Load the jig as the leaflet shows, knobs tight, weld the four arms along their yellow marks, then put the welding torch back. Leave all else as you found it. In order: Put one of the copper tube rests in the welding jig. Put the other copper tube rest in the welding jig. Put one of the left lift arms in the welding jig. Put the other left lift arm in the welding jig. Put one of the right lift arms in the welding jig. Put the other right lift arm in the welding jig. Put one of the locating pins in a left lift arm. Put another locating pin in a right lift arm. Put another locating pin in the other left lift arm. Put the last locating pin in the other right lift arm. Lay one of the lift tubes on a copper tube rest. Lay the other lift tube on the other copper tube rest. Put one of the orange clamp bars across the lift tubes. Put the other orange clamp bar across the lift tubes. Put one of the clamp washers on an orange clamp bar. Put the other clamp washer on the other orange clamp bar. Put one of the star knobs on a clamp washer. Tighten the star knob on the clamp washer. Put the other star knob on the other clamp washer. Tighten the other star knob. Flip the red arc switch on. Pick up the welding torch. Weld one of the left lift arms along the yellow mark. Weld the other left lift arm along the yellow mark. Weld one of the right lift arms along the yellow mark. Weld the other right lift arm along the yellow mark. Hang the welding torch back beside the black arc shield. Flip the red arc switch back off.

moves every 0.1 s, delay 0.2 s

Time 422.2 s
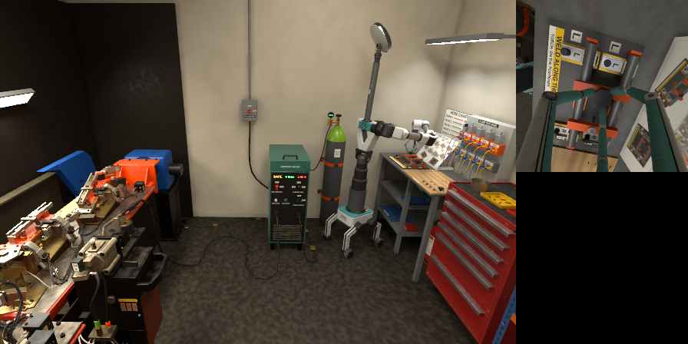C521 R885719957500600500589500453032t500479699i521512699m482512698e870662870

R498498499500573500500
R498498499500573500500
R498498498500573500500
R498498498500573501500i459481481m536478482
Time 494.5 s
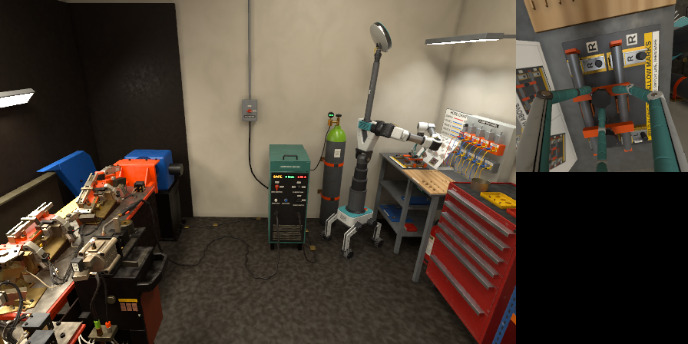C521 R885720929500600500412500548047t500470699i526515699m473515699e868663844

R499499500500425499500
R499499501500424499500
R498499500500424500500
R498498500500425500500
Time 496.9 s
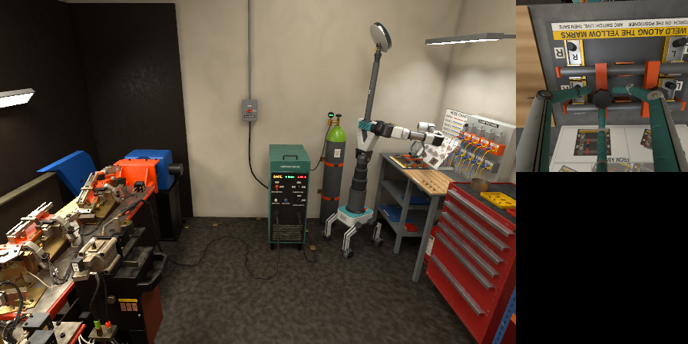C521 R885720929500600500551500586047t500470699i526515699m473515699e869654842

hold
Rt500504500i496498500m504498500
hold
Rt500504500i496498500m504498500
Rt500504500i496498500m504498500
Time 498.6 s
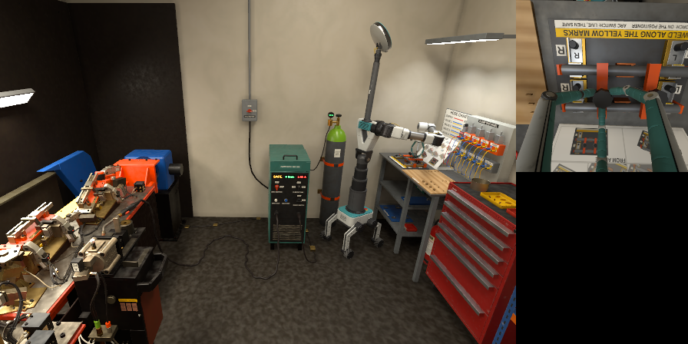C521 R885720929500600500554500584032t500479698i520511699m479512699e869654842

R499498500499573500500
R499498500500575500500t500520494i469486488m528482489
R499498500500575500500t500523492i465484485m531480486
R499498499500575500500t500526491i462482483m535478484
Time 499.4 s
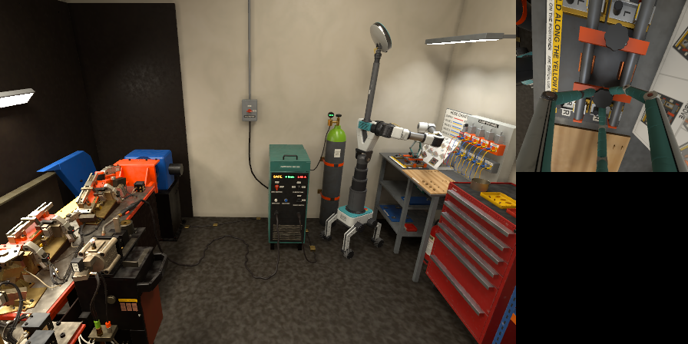C521 R885720930500600501586501448032t500479698i520510699m480512699e869657842

R498498498499575501500
R497498498500575501500
R497498498500575501500
R497498498500576500500
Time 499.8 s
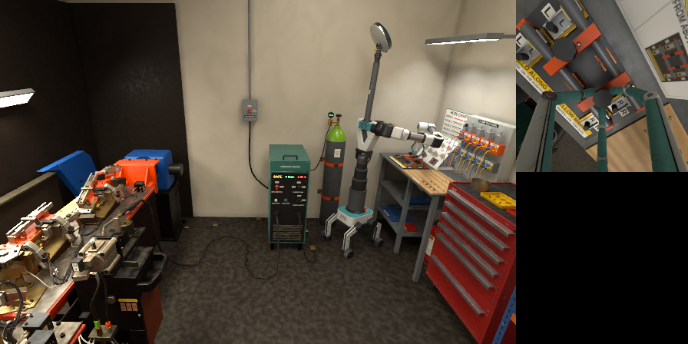C521 R885720930500600501520501402032t500479698i521510699m480512699e868658842

R497498498499576500500i459484482m535478483
R496498499499575500500e499504499
R496498499500575501500e499503500
R496498499500575500500
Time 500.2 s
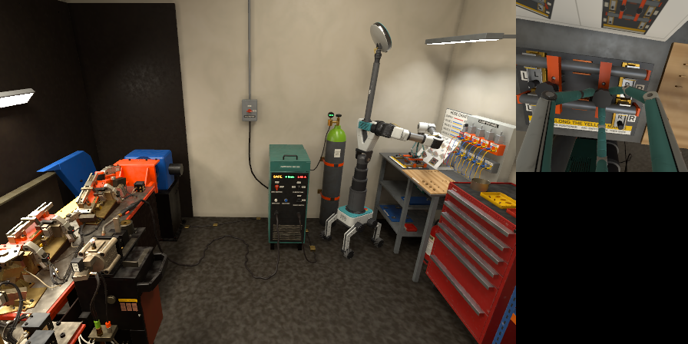C521 R886720929500600501441501419032t500478698i520510699m479511699e868660843

R496498500500575500500
R496497500500575500500i462483483m538481483
R496497501500575500500
R496497501500576501500
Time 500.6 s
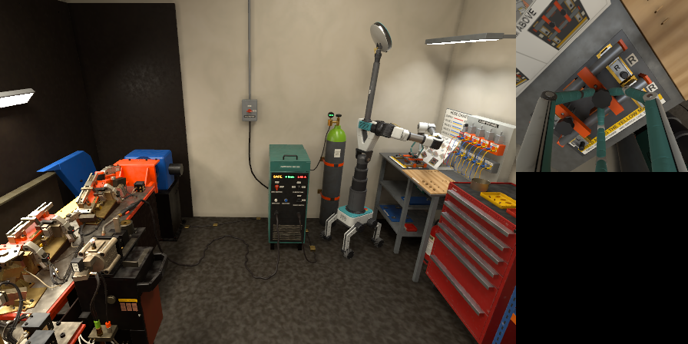C521 R886720929501600500401501488032t500479698i518511699m478510699e868661843

R496497501500576500500
R497497501500575500500
R497497501500575500500
R497497501500575500500
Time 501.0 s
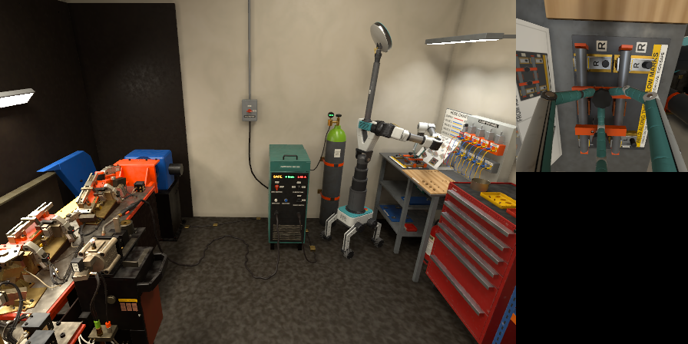C521 R885720929500600500424500566032t500479698i519511699m478511699e867664844

R498497501500563500500
R498497501500541500500t500524492i466483485m535483485
Rt500518494i473487489m528487489
hold
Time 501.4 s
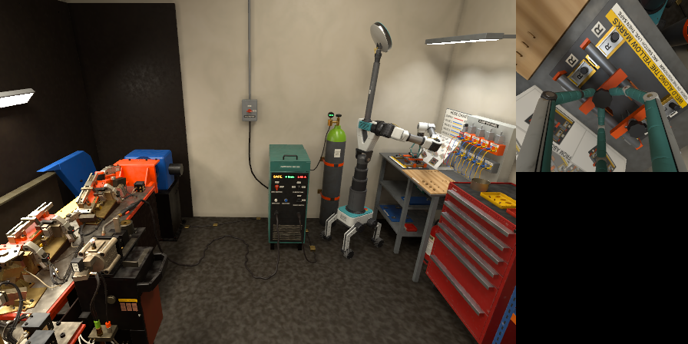C521 R885720929500600500491500600032t500479698i519511699m478511699e867666845

hold
Rt500518495
Rt500514497i479491493m522490493
Rt500505499i493497498m507496498
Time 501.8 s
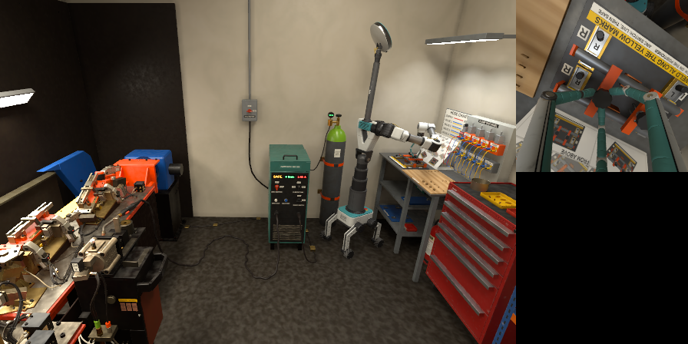C521 R885720929500600500501500600035t500477699i520511699m477512700e867667845

R498498501t500500499i501500500m499500500
Rt500499500i501501500m499501500
Rt500499500i501501500m499501500
Rt500498500i501501500m499501500
Rt500496500i504503500m497502500
R499499500t500495500i504503500
Ri504502500m499502500
Rt500498501i502501500
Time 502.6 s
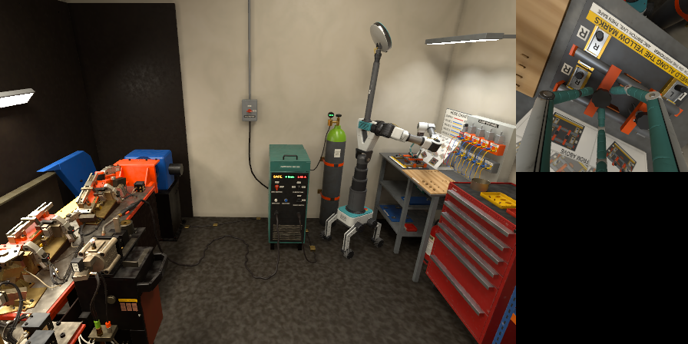C521 R885720929500600500501500600045t500472699i524514699m474514700e867667845

hold
hold
R498499500500497500500
R498499500500478500500
R498499500500455500500
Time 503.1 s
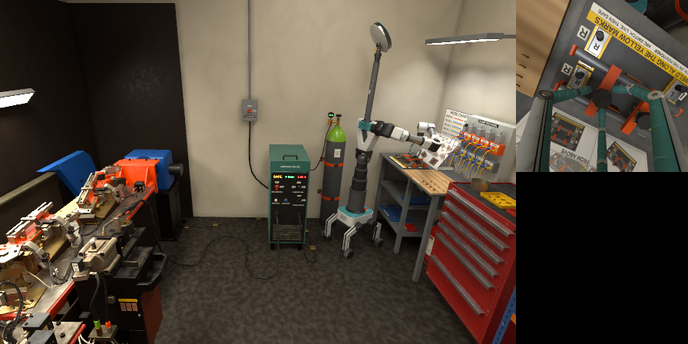C521 R885720929500600500501500600048t500470700i526515699m474515700e867667845

R499499500500437499500
R499499500500429499500
R499499501500426500500
R498499501500425500500
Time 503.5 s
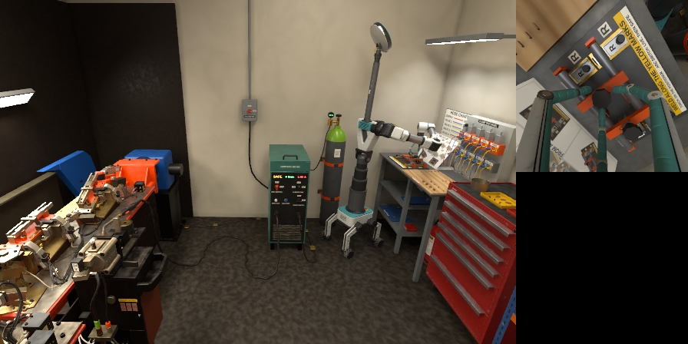C521 R885720929500600500448500585048t500470700i526515699m474515700e867665844

R498499501500425500500
R498499500500425500500
R499499500500425500500
R499498500500425500500
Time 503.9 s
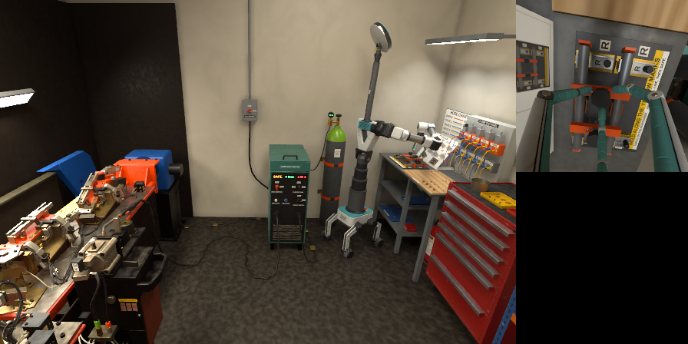C521 R885720929500600500402500519048t500470700i526515699m474515700e868663843

R499498501500425499500
R498499500500425499500
R498499500500425500500
R499499500500425500500
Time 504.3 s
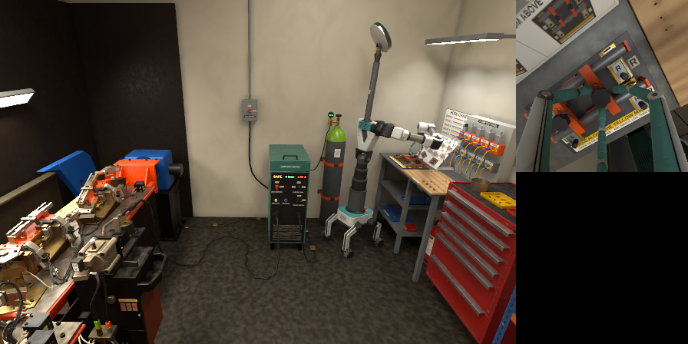C521 R885720929500600500419500441048t500470700i526515699m474515700e868661843

R499499501500424500500
R499498501500424500500
R498498501500425500500
R499499500500425500500
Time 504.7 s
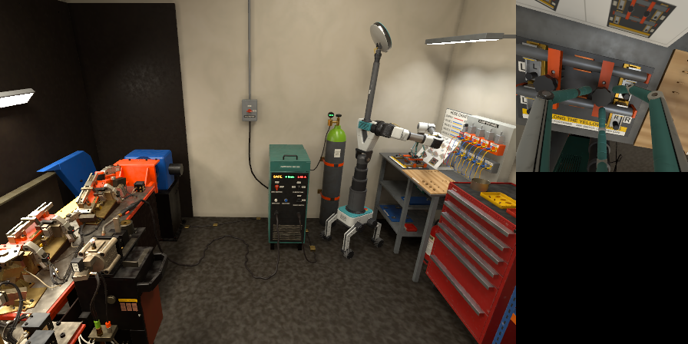C521 R885720929500600500489500401048t500470700i526515699m474515700e868659843

R499499500500425500500
R499499500500425500500
R498499501500425500500
R498499501500425500500
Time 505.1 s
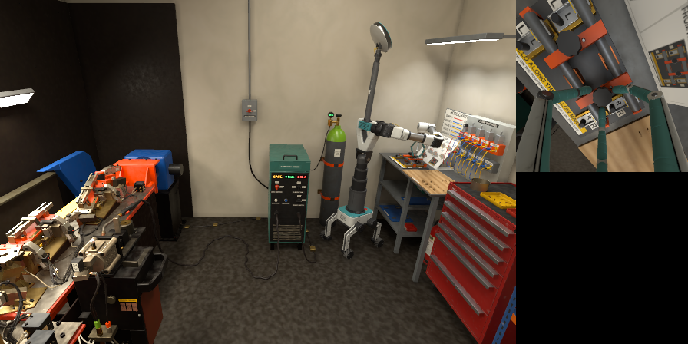C521 R885720929500600500565500424048t500470700i526515699m474515700e869657842

R499498501500425500500
R499498500500425500500
R499498500500425500500
R498499500500424500500
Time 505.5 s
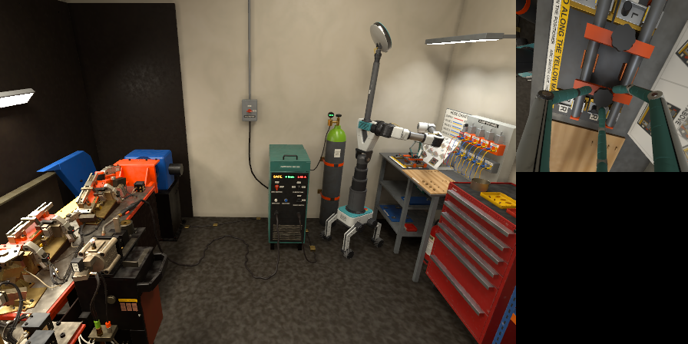C521 R885720929500600500600500497048t500470700i526515699m474515700e869656842

R498499501500424500500
R498499501500428500500e501492499
R499499501500448500500
R499498500500470500500
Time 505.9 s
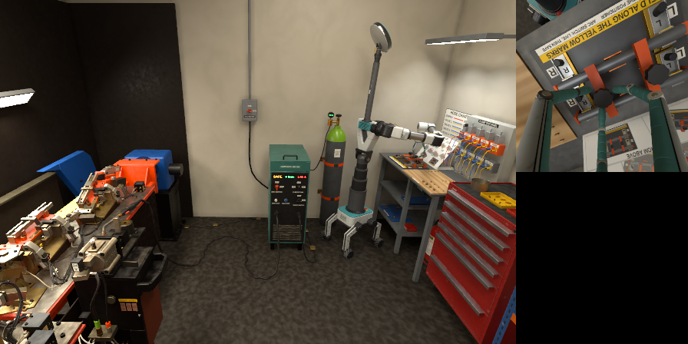C521 R885720929500600500570500571048t500470700i526515699m474515700e869654842

hold
hold
hold
R499499501
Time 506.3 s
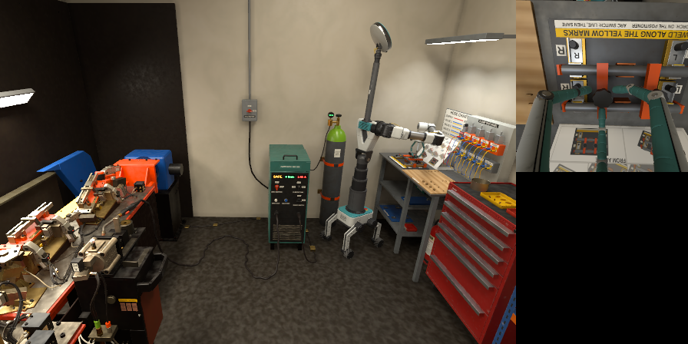C521 R885720929500600500549500587048t500470700i526515699m474515700e869653842

hold
Rt500505500i496498500m505497500
hold
Rt500506500i496498500m505497500
Rt500505500i496498500m501499500
Rt500505500i496498500
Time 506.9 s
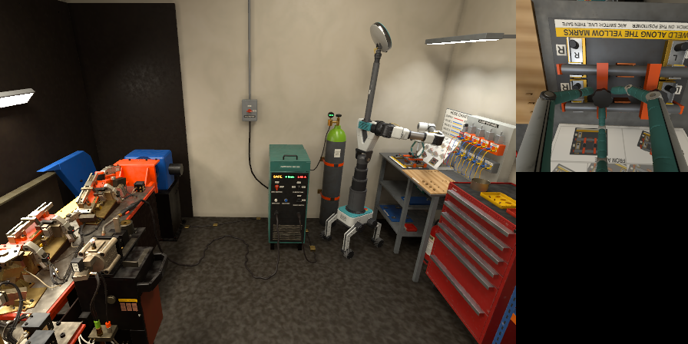C521 R885720929500600500549500587038t500476700i522513699m478513700e869653842

Rt500502499i499499500m502499499
Rt500514495i483490494m520489493
Rt500527490i468481486m535480485
Rt500532487i461477481m541476480
Rt500532487i461477481
Ri460477480m541475480
R498498501t500535486i456474477m544473477
R498498501500513500500
R498498501500535500500
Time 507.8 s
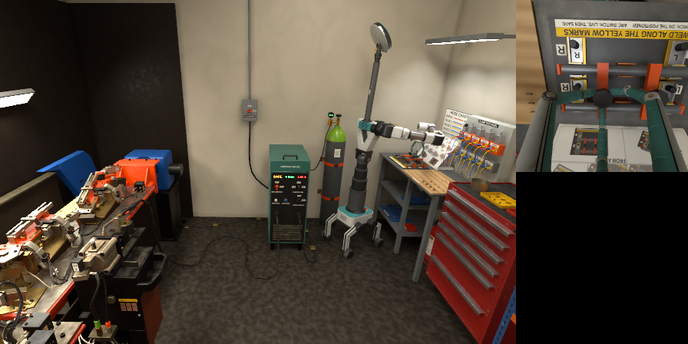C521 R885720929500600500549500587032t500480698i520512699m480512699e869653842

R498498501500556500500
R498498501500568500500
R498498501500573500500
R499498500500575500500
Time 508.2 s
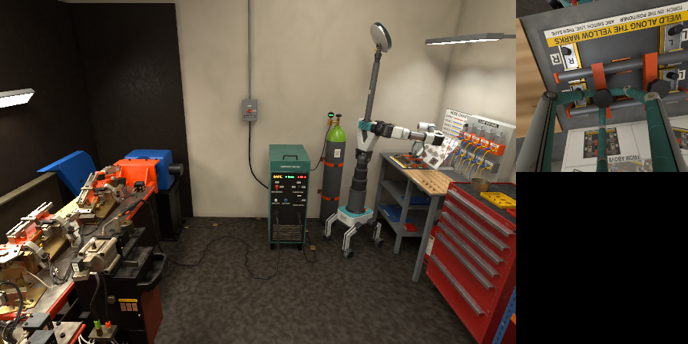C521 R885720929500600500572500570032t500480698i520512699m480512699e869654842

R499498500500575500500
R499498500500575500500
R499498500500575500500
R499498500500576500500
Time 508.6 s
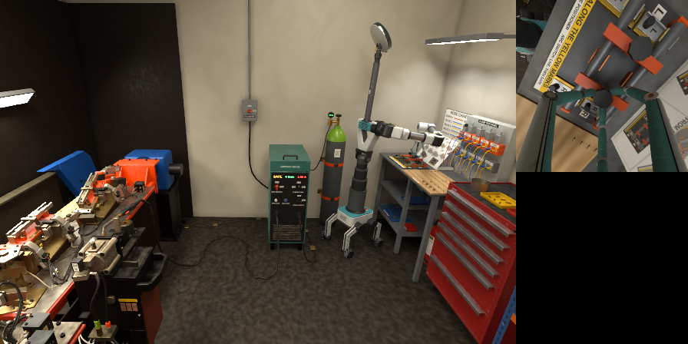C521 R885720929500600500599500486032t500480698i521512699m481513699e869656842

R499498499500576500500
R499498499500576500500
R498498499500575500500i454475476m542472477
R498498499500575500500
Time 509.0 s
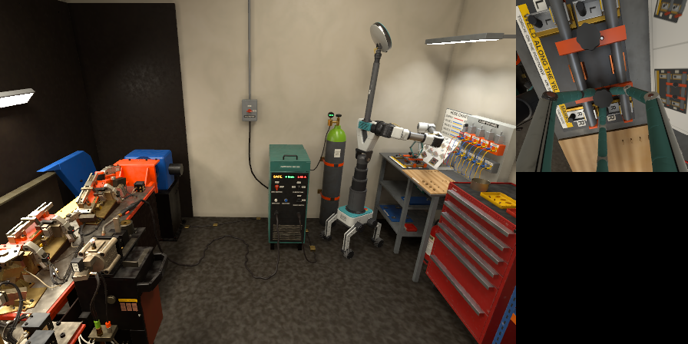C521 R885720930500600501557500418032t500479698i521511699m481512699e869657842

R498498498500575501500
R498498498500576501500
R497498498500576501500
R497498498499576500500
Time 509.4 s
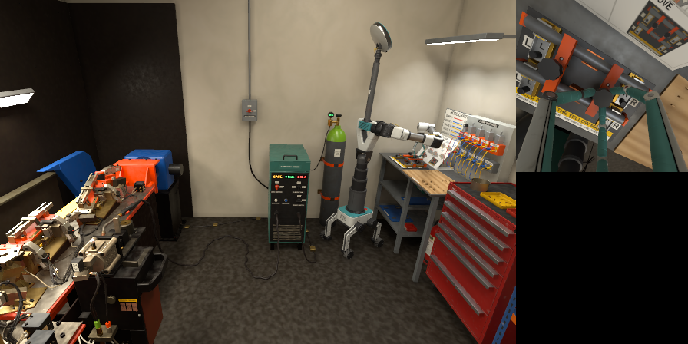C521 R885720930500600501478501402032t500479699i521511699m481512699e868659842

R497497499499575500500
R497497499500575500500i455477477m543474478
R496497499500575500500e499503499
R496497499500575500500
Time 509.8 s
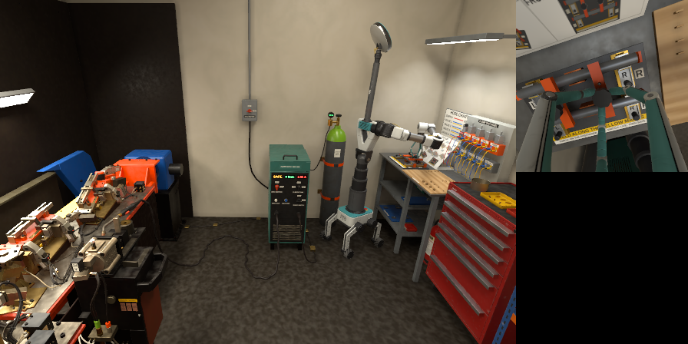C521 R886720929500600500413500450032t500478699i520511699m480511699e868661843

R496497499500575500500
R496497500500575500500
R496497500500575500500i457475477m544475477
R497497500500576501500
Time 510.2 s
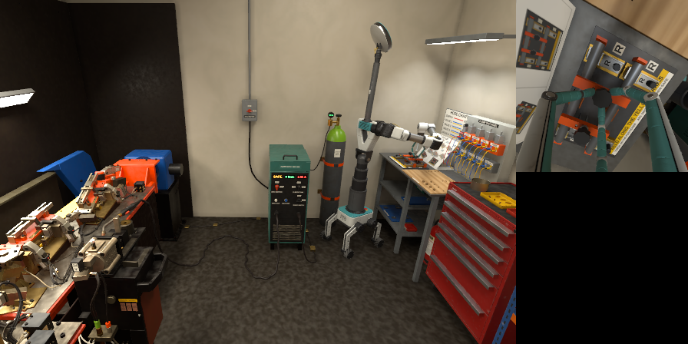C521 R886720929501600500405501530032t500479699i519512699m479511699e868663843

R497497501500576501500
R497497501500576500500
R497497501500563500500
R497497501500541500500t500535486i457473477m545475477
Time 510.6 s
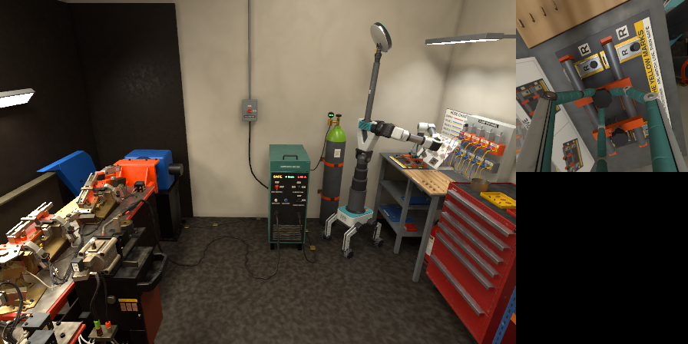C521 R885720929500600500458500591032t500479698i519512699m479511699e867665844

hold
hold
hold
hold
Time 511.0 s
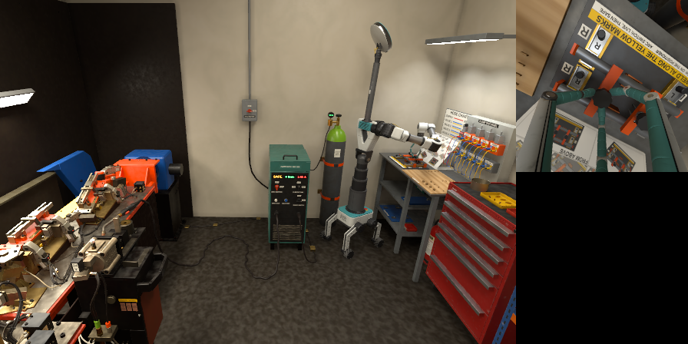C521 R885720929500600500502500600032t500479698i519512699m480511699e867667844

Rt500527490i467479484m535480484
Rt500509497i488493496m512493496
Rt500499500i501500500m499500500
Rt500499500i501501500m499501500
R498498500t500499500i501501500m500501500
Rt500499500i502501500m500501500
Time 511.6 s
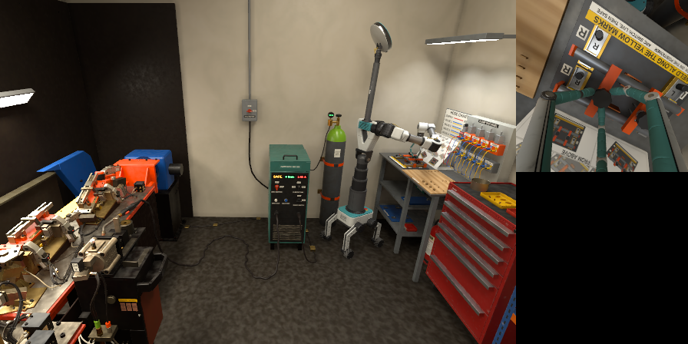C521 R885720929500600500503500600037t500476699i521513699m477512700e867666844

Rt500495500i504502500m497502500
Rt500494500i504502500m497503499
Ri503501500
Rm499501500
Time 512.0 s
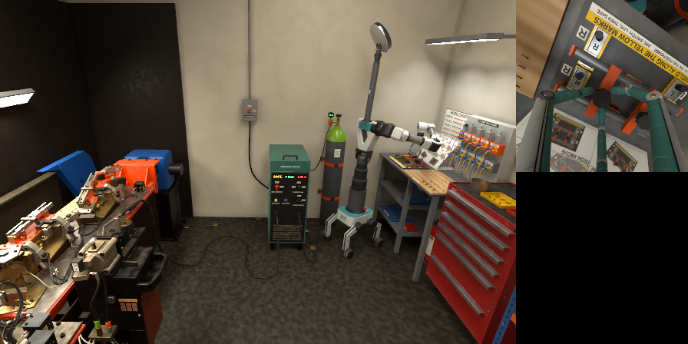C521 R885720929500600500502500600045t500471699i524515699m474515699e867666844

Rt500500501
hold
R499499501500496500500
R499499501500477500500
R499499501500455500500
R498499500500437499500
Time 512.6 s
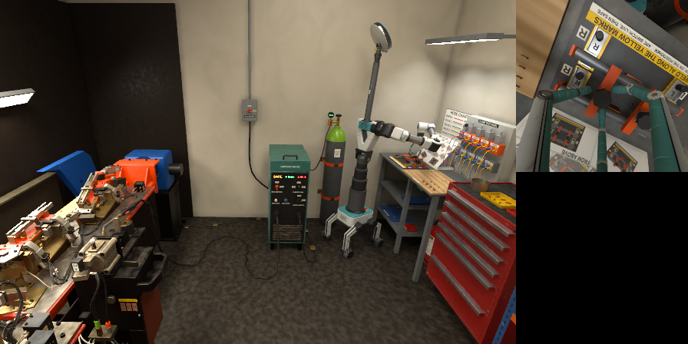C521 R885720929500600500500500600048t500470700i526515699m473516699e867666844

R498499500500429499500
R498499500500426499500
R499499501500425500500
R499499501500424500500
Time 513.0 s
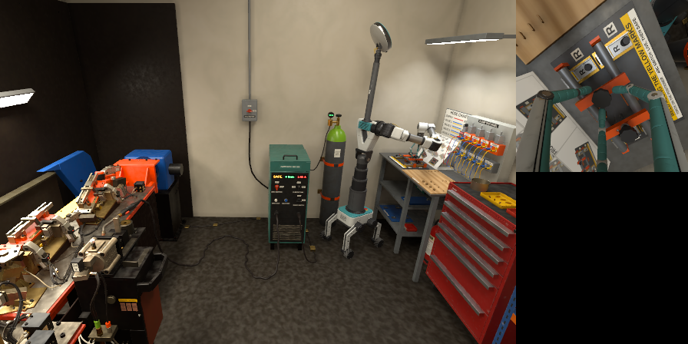C521 R885720929500600500440500580048t500470700i526515699m473516699e867664843

R499499500500424500500
R498499500500425500500
R498498500500425499500
R498498500500425499500
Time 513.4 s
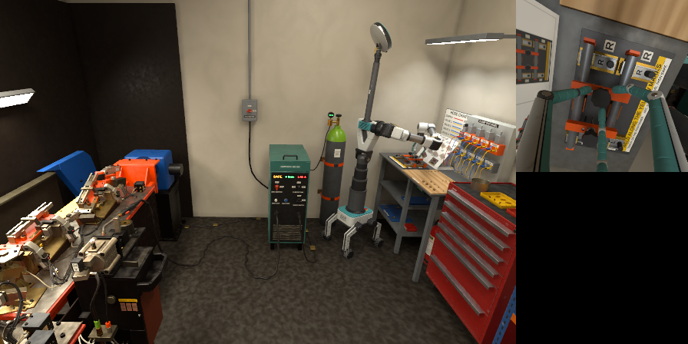C521 R885720929500600500400500509048t500470700i526515699m473516699e868662843

R499499500500425499500
R499499501500425500500
R499499501500424500500
R499498501500424500500
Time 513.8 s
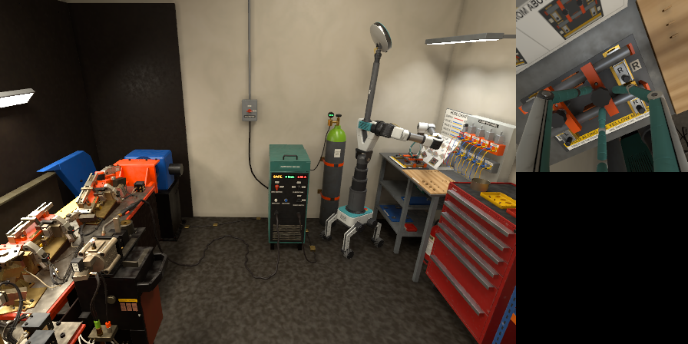C521 R885720929500600500426500433048t500470700i526515699m473516699e868660842

R498498500500424500500
R498499500500425500500
R498499500500425500500
R499498501500425500500
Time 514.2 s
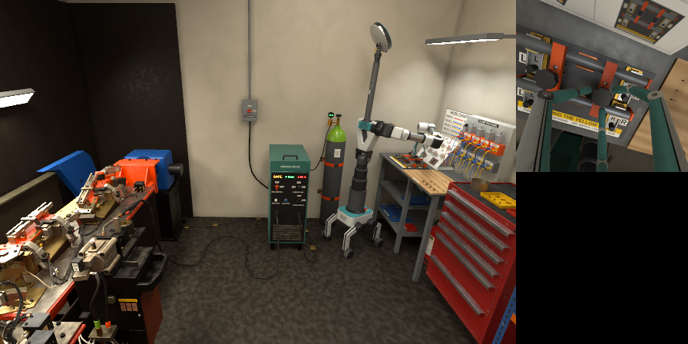C521 R885720929500600500489500401048t500470700i526515699m473516699e868659842

R499498501500425500500
R499499501500425500500
R499499501500424500500e501492498
R499499501500424500500
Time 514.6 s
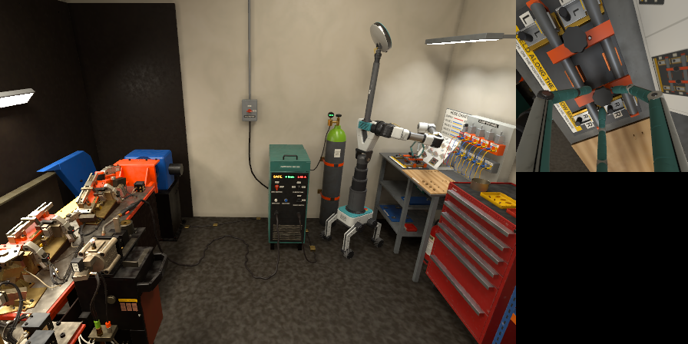C521 R885720929499600500573500432048t500470700i526515699m473516699e869657843

R498498500500424500500
R498499500500425500500
R498499500500425500500
R499499501500425500500
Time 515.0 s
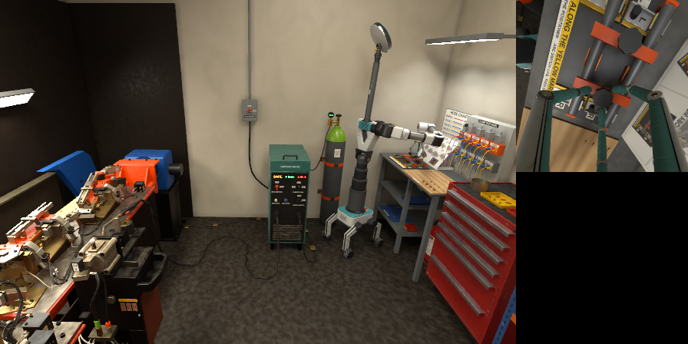C521 R885720929500600500600501508048t500470700i526515699m473516699e869655842

R499498501500428500500
R499499500500448500500
R498499500500470500500
hold
